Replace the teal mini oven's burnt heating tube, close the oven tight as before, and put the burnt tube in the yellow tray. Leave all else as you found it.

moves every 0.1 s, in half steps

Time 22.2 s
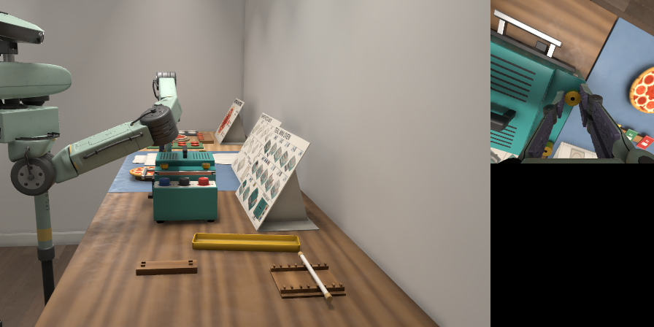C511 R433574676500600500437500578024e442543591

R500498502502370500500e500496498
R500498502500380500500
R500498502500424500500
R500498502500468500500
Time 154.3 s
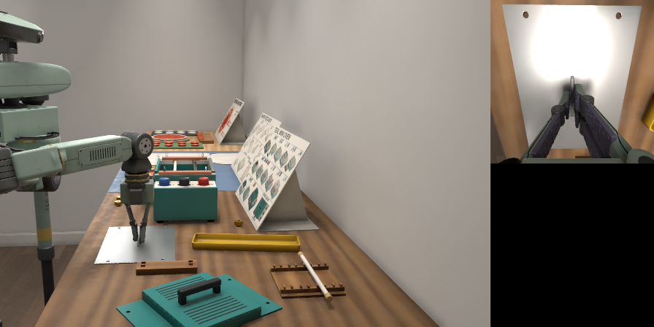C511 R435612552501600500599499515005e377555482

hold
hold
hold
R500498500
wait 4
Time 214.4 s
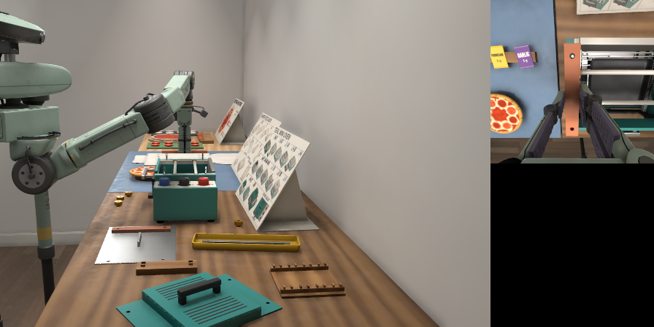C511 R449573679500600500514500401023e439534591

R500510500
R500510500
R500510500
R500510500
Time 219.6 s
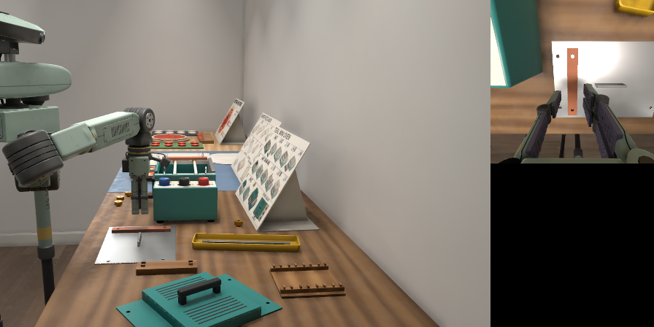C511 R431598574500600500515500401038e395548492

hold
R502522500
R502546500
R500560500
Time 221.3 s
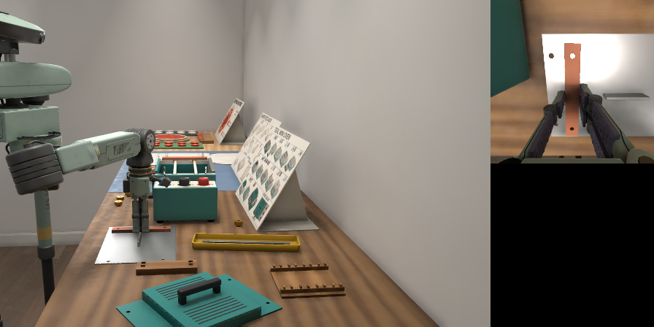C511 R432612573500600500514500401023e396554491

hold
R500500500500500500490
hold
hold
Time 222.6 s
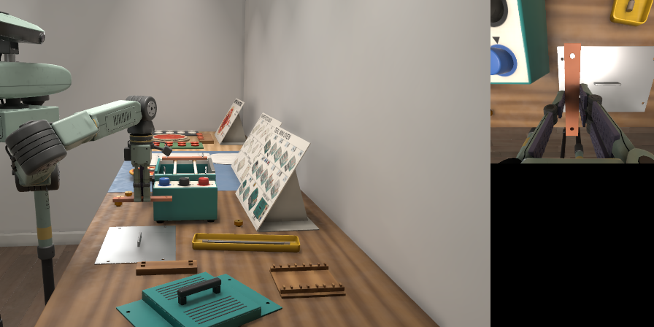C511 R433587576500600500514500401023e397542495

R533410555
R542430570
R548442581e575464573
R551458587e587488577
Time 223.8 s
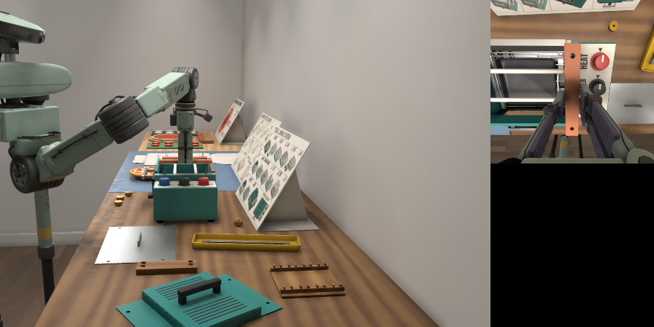C511 R458571618500600500514500401023e432533535

R500510500500500500500
R500500498
hold
hold
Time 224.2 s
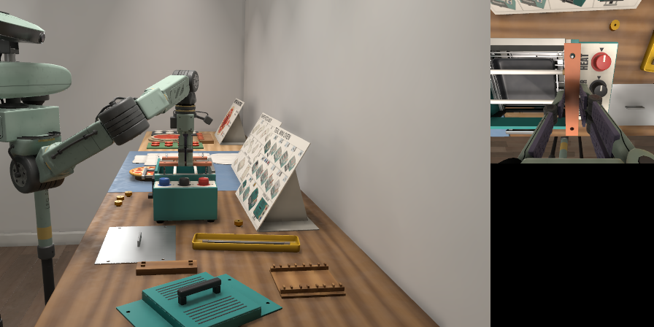C511 R458572618500600500514500401023e432533534

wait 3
R498502500500498500500
R498506500
R500508500
R500510500
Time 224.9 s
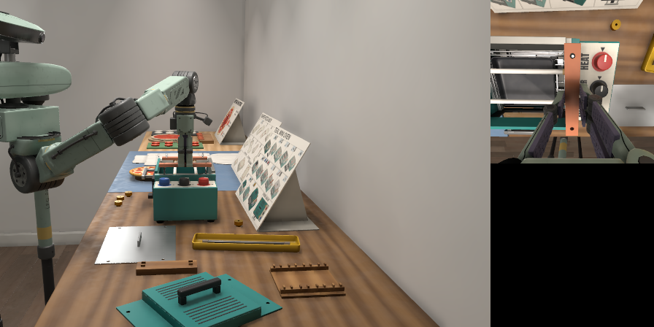C511 R458573618500600500515500401023e432534534

R500510500
R500510500
R500510500
R500510500
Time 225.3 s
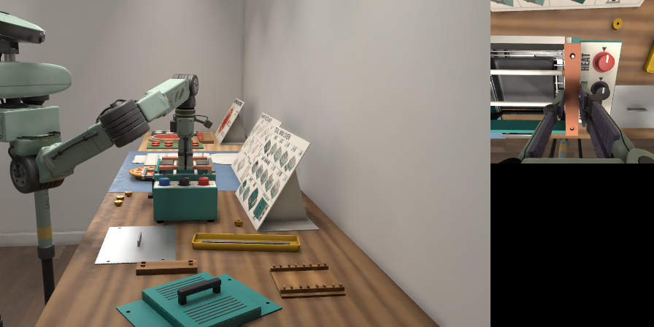C511 R458575618500600500515500401023e432534534

R500510500
R500510500
R500510500
R500510500
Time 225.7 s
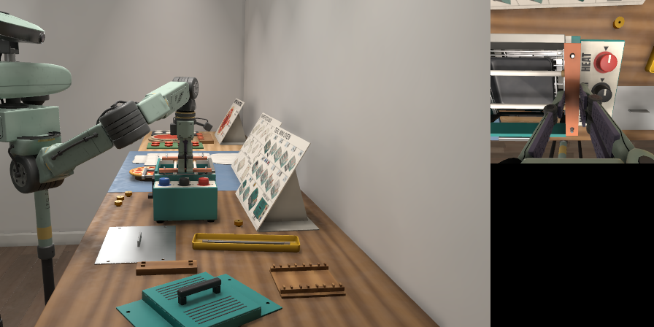C511 R458578618500600500515500401023e433535533

R500510500
R500510500
R500508500
hold
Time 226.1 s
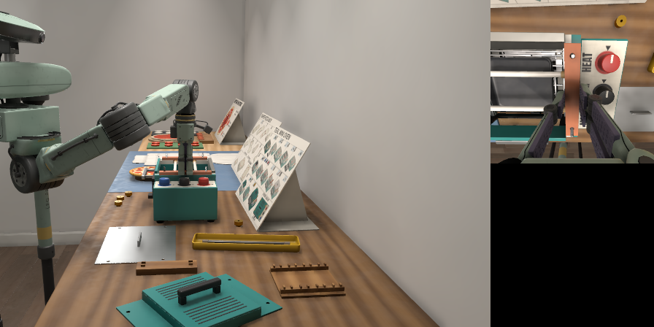C511 R458580618500600500515500401023e433536533

hold
R500502500500500500515
hold
hold
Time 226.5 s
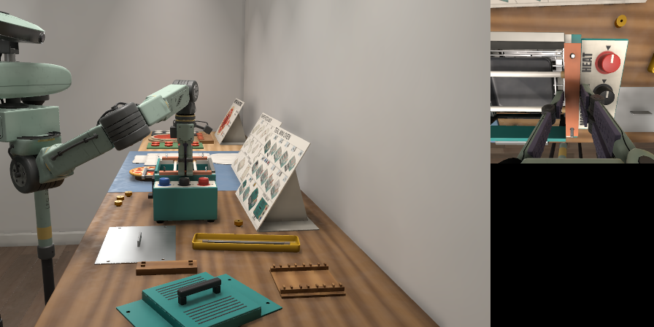C511 R458580618500600500515500401031e433536533

hold
hold
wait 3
R500480500
R497462496500498500486
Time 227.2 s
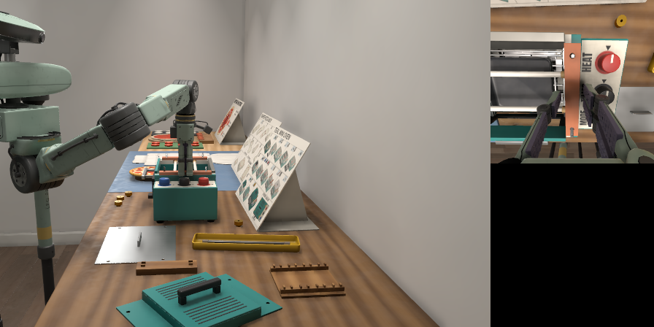C511 R458579618500600500515500401038e433536533

R493460483500490498500
R488474461500480500500
R479486431500462500500
R469496406500446500500e469544418
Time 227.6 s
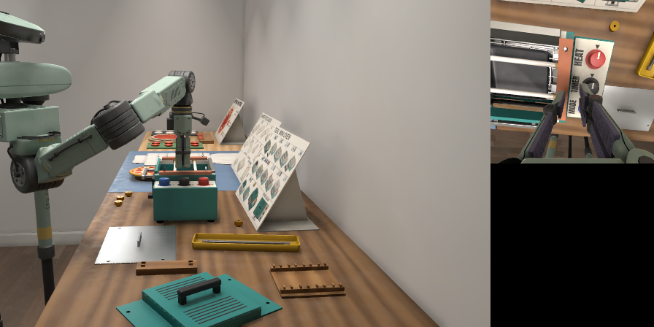C511 R455572611500600500529500404024e429536527

R462504393500438500500e455544410
R462510389498432500500e436532407
R462516389498426500500e416516408
R462520391498426502500e403506414
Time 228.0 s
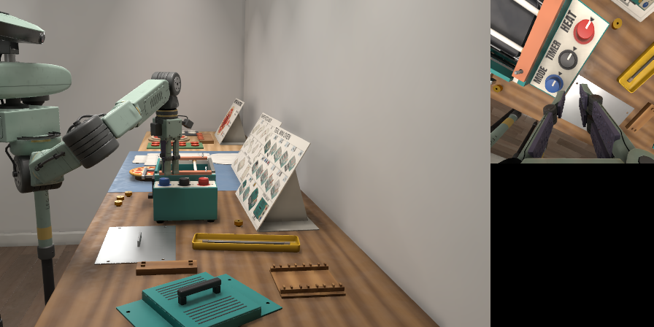C511 R448574589501600501569499427024e417543508

R462526389498424502500e392506418
R464530390498424502500e385506427
R465540396498426500500e383510438
R466548400498430500500e386518448
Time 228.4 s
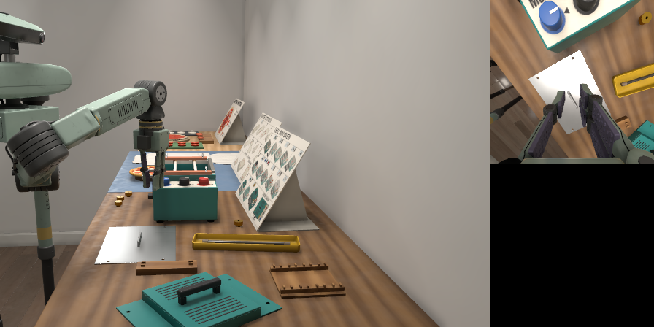C511 R440580567501600500596500472024e394545493

R470558414498436500500e398524458
R476566429498446500500e418532469
R485568458498460502500e452532479
R493558481500476502500e474518490
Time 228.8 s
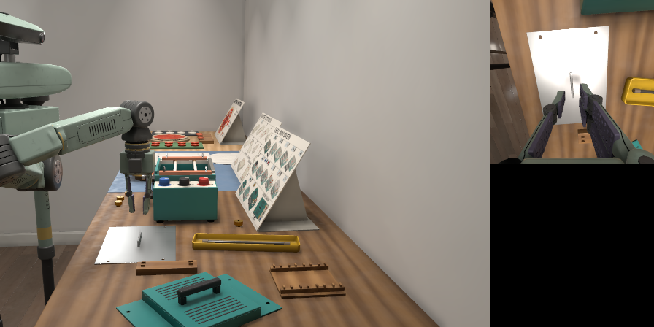C511 R435593552500600500599500510024e377551486

R499534496500490500500
hold
hold
hold
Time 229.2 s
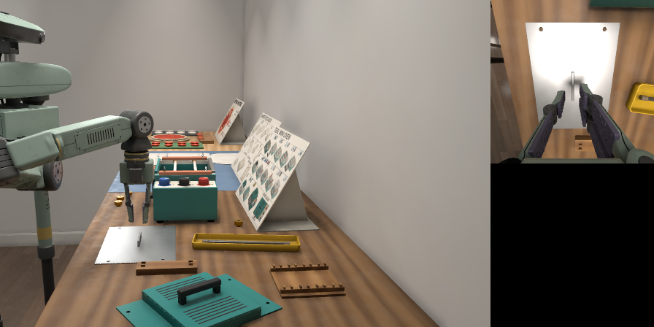C511 R435598552500600500599500515024e375552485

hold
R500522500
R502546500
R502560500
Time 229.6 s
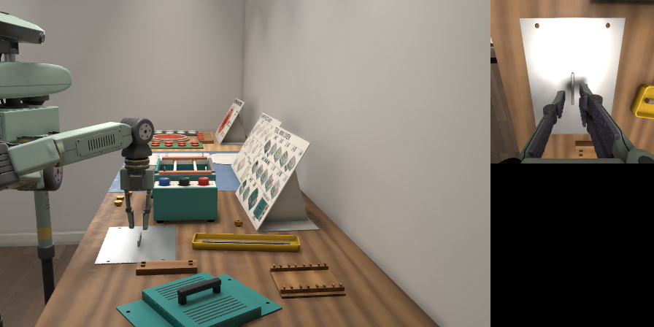C511 R435604551500600500599500514024e375554485

R502554500
R500546500
R498532500
R498516500
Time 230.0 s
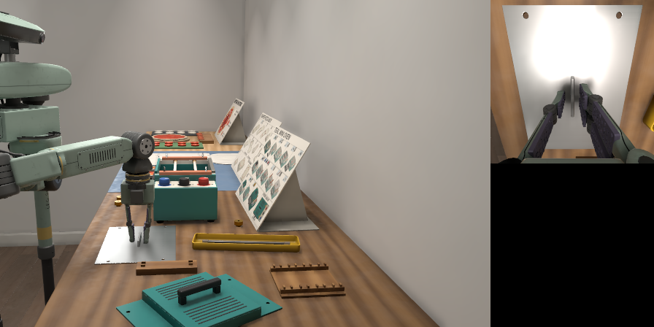C511 R435612552500600500599500514024e376558484

hold
R500500500
R500500500500500500476
hold
hold
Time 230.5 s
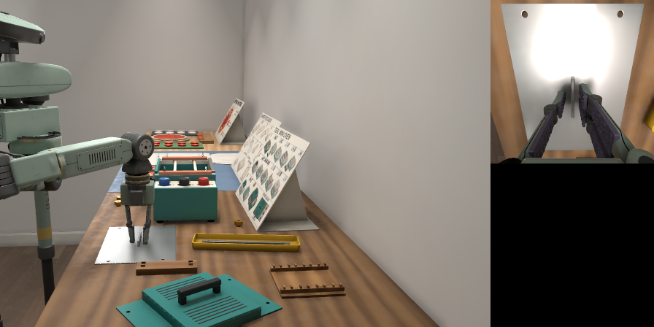C511 R435612552500600500599500514020e375559484

hold
hold
hold
hold
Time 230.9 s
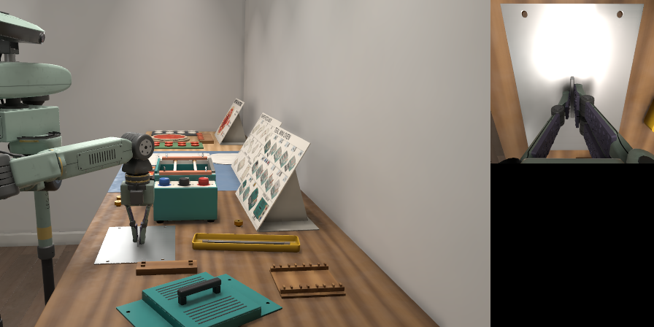C511 R435612551500600500599500515006e375559484

hold
hold
hold
R502476500
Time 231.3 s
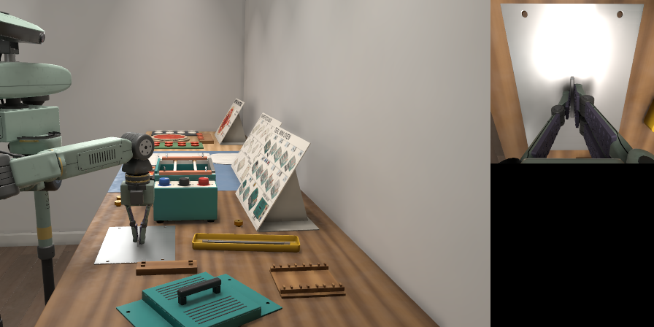C511 R435612551500600500599500515005e375559484

R502448500
R502414500
R502394502
R507384505
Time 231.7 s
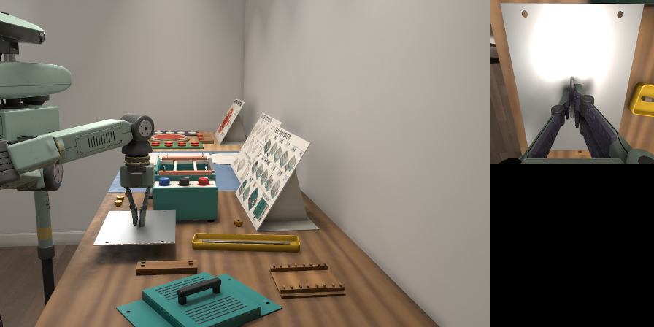C511 R435597551500600500599500514005e375552485

R510386511
R513386518498500500500
R515388528
R519398543
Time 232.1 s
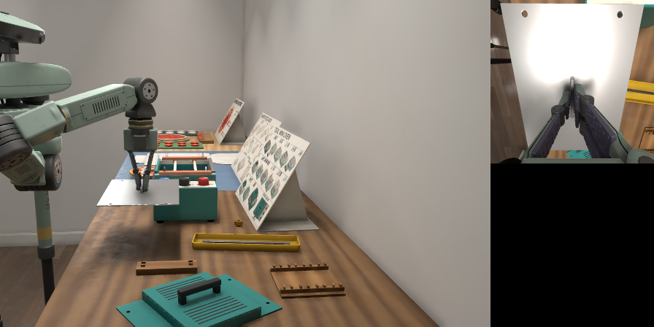C511 R438574555500600500599500514005e380539490

R525406557
R528420574e552430558
R530436588e568450560
R530454598e585470561
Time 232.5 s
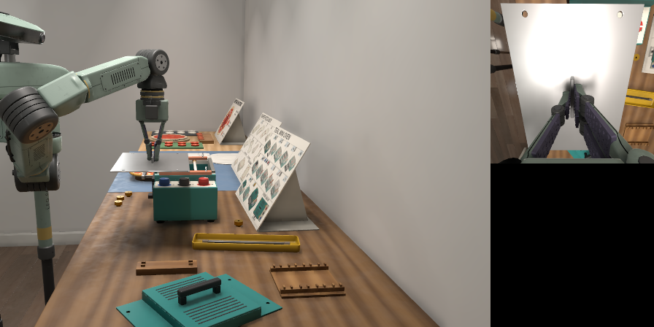C511 R443558569500600499599500514005e392526502

R529468607e598486565
R528484609e596496568
R526492613e601508575
R524502612e585504577
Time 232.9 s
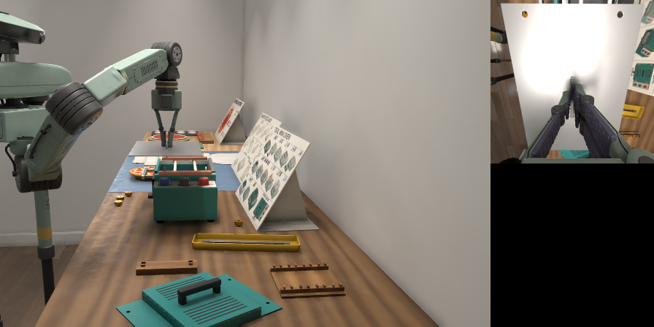C511 R449553591500600499599500514005e412525516

R522508614e578508583
R518514613e572512584
R516520611
R516526613e559514590
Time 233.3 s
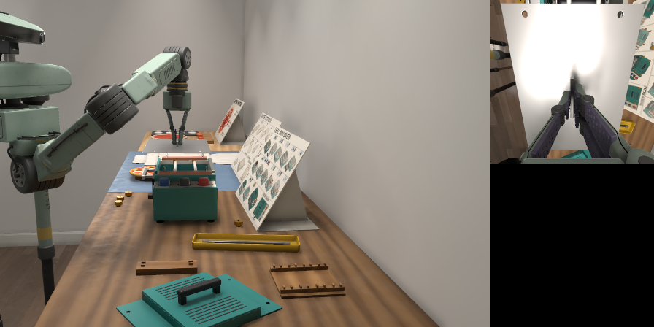C511 R453556614500600499599500514005e427526534

R514528611e557524592
R510532610e549524591
R505536607502502500500
R500540597
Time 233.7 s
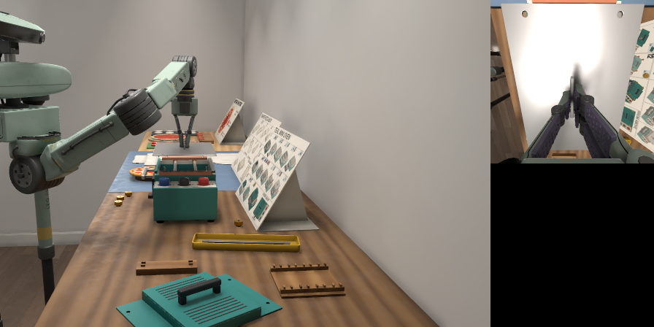C511 R455562637499600499599501514005e437529554

R494542578
R494540548
R495534521
R499522504
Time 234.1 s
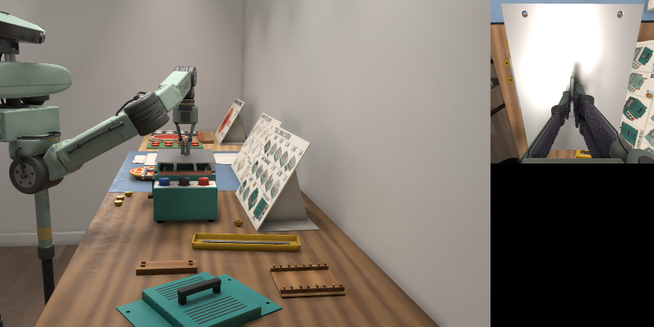C511 R454570649500600499599500514005e440531562

hold
hold
hold
R500498498
R500500498
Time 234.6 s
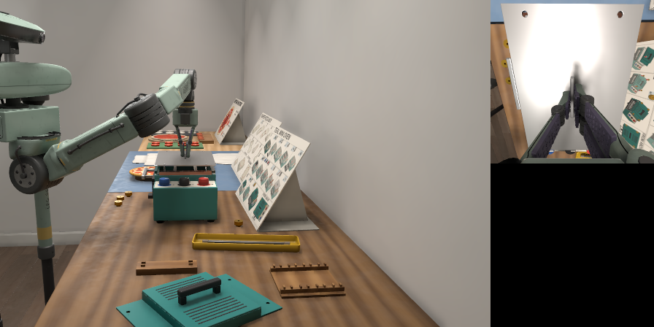C511 R454572648500600500599500514005e440532562

R500502498500498498500
R500504498
R500506500
R500508500
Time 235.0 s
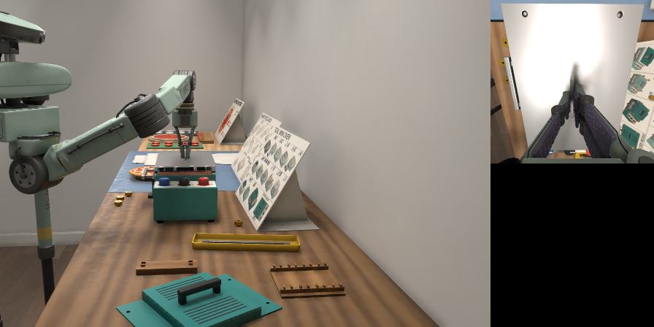C511 R454573648501600500599499514005e440532561

R500510500
R500512500
R500510500
R500508500
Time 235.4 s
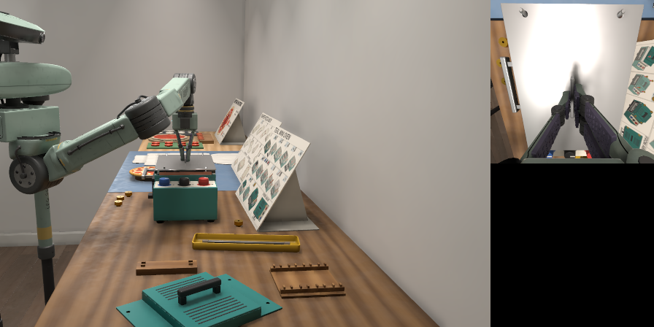C511 R454575648501600500599499514005e440533561

R500508500
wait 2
R500500500500500500500
hold
R500502500500500500518
hold
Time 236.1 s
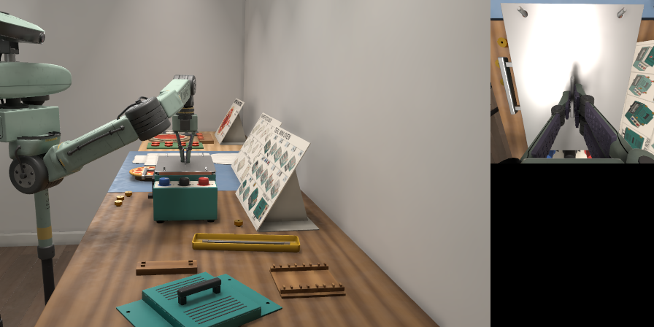C511 R454576648501600500599499514005e441534560

hold
hold
hold
hold
hold
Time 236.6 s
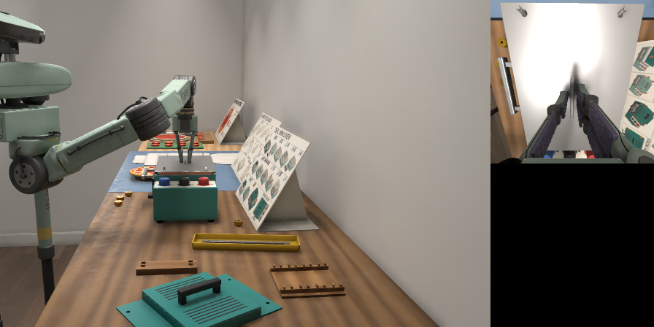C511 R454577648500600500599499514019e441534560

hold
hold
hold
R500478500
R500460498500500500510
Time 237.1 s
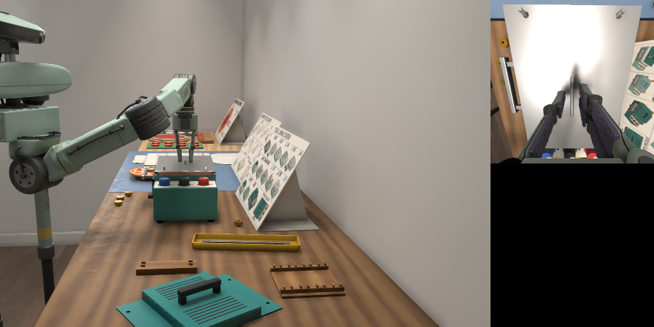C511 R454574648501600500599499514024e441534561

R501456492
R502470477498502500500
R510482448500508500500
R515490419500512500500
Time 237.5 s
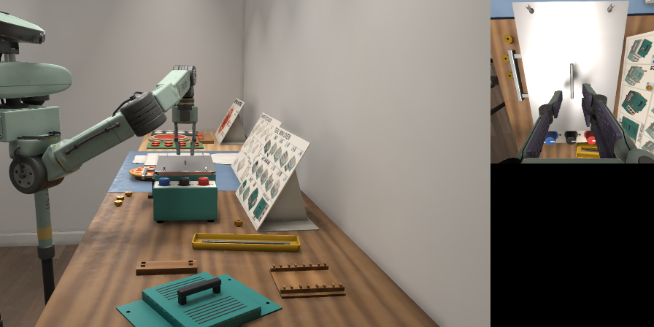C511 R455568641501600500599499511034e439531557

R518496396500514502500
R519498390498514502500
R520500387498516500500
R522502385500518500500
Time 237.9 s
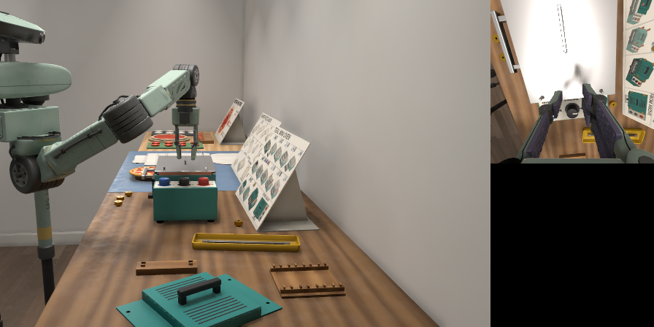C511 R459568619501600500600499500034e433532538

R520504385500518500500
R520504385498518500500
R518504386498518500500
R518504388498520500500
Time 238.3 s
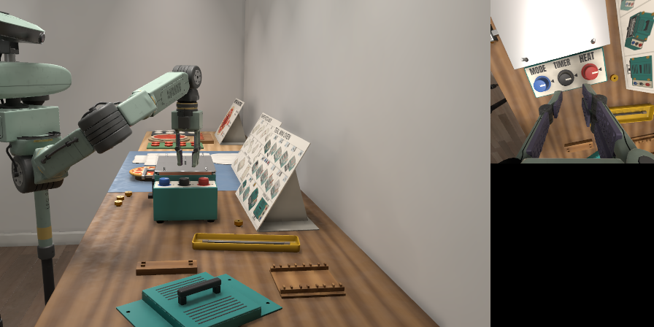C511 R462569595501600501599499487034e424536520

R520506385498520502500
R520508385498520502500
R522508385500520500500
R520508385500520498500
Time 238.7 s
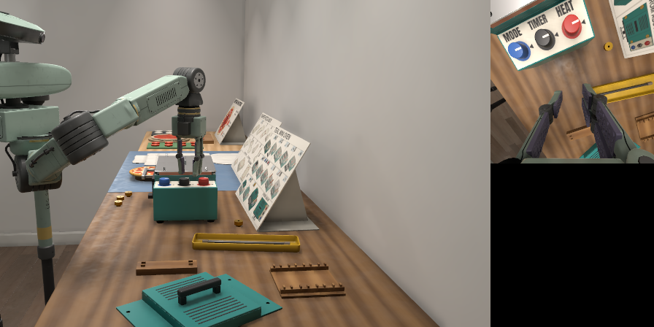C511 R467570572500600501596500473034e414540507

R520508385498520500500e442504455
R520508387498522500500e437488464
R520508385498522500500e442490469
R518508388500520500500
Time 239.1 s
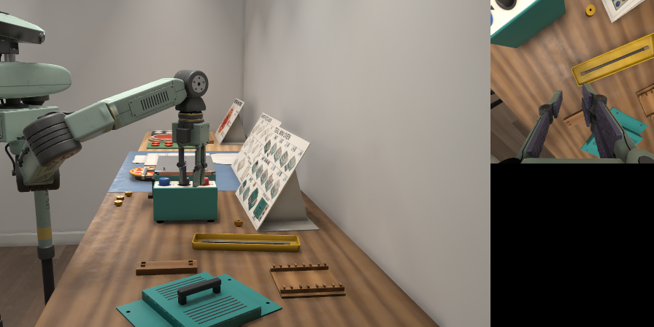C511 R471572549500600500591500459034e402540499

R520512385500520500500
R520512387498520500500
R520512387498520500500
R519512390498520498500
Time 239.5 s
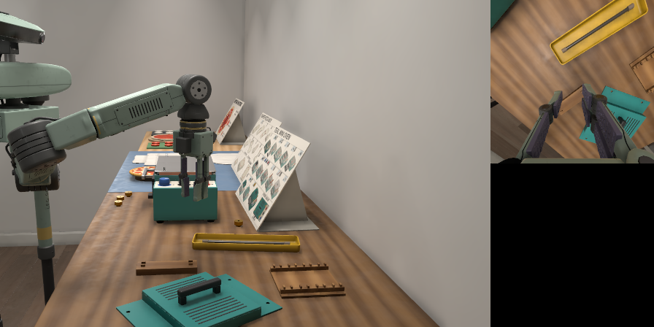C511 R475574525500600501584501446034e396543494

R519512390498520498500
R521514389498520500500
R521514389498518500500
R520518385498518498500
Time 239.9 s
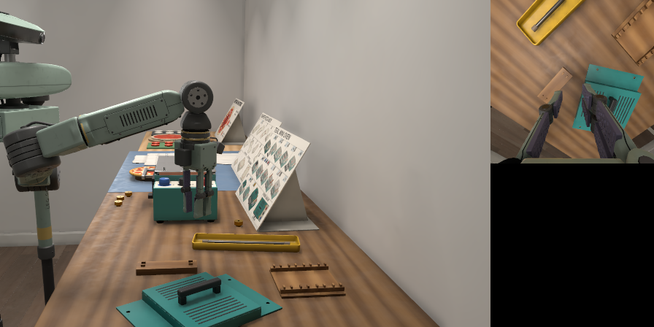C511 R479577502499600500576501435034e394545493

R521518389500518498500
R521520389500518498500
R521522389498516500500
R519526394498514500500
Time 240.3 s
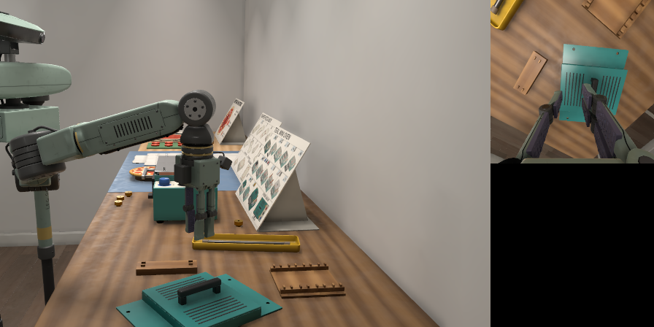C511 R482581479499600501568501427034e397548493

R519532404498514498500
R517536420498512498500
R512538449498508498500
R507534481
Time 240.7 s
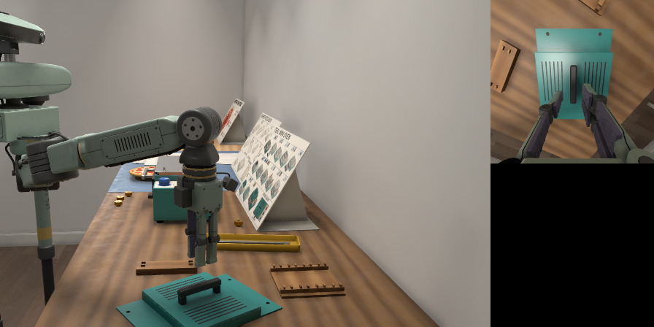C511 R485589465500600501562501422034e403551495

R504522497
hold
hold
hold
hold
